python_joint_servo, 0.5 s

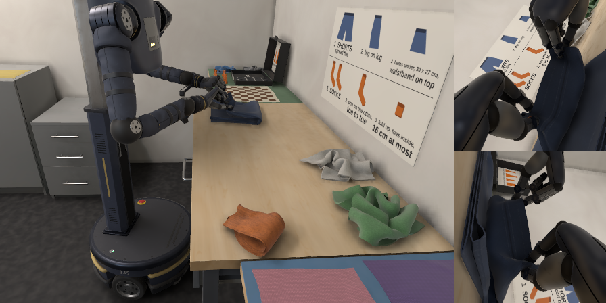R joints 12 28 -67 113 -63 -19 31, 420 78 219, 89 29 -35, -10 88 47, 0, tips 12 37 125, 17 52 126, 6 45 63, -10 43 56, -22 42 51. L joints -41 29 -3 131 -44 -1 34, 388 209 220, 81 2 -59, -49 59 -65, 0, tips 12 -37 124, 17 -53 126, 7 -45 63, -10 -43 56, -22 -41 51. Torso joints 758. Base. Camera 537 -1189 624, -8 89 -45, 99 11 4
right.servo_j([0.217, 0.482, -1.164, 1.971, -1.108, -0.339, 0.543])
right.gripper.move(0.000)
right.move_thumb(0.012, 0.037, 0.125)
right.move_index(0.017, 0.052, 0.126)
right.move_middle(0.006, 0.045, 0.063)
right.move_ring(-0.010, 0.043, 0.056)
right.move_little(-0.022, 0.042, 0.051)
left.servo_j([-0.715, 0.499, -0.058, 2.283, -0.774, -0.013, 0.601])
left.gripper.move(0.000)
left.move_thumb(0.012, -0.037, 0.124)
left.move_index(0.017, -0.053, 0.126)
left.move_middle(0.007, -0.045, 0.063)
left.move_ring(-0.010, -0.043, 0.056)
left.move_little(-0.022, -0.041, 0.051)
torso.move(0.758)
base.move(0.000, 0.000, 0.000)

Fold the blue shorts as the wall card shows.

right.servo_j([0.089, 0.457, -1.091, 1.914, -1.645, -0.278, 0.930])
right.move_thumb(0.019, 0.068, 0.111)
right.move_index(0.023, 0.020, 0.109)
right.move_ring(-0.011, 0.043, 0.056)
left.servo_j([-0.775, 0.289, 0.025, 2.220, -0.831, 0.227, 0.498])
left.move_thumb(0.019, -0.068, 0.110)
left.move_index(0.023, -0.021, 0.109)
left.move_little(-0.021, -0.041, 0.051)
base.move(0.000, 0.000, -0.001)
